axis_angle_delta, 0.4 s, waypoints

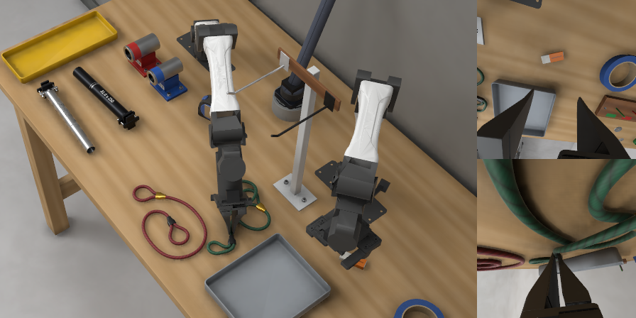R 372 217 14, 35 58 -74, -87 50 -1, 6. L 232 466 139, 2 4 -100, -3 100 4, 75. Camera 1035 1000 1597, -40 -47 -79, -78 62 3

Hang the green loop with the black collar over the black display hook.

right position: 0.2 -0.2 -0.1; rotation: -0.51 -0.45 -0.74 0.5; gripper: 2.9
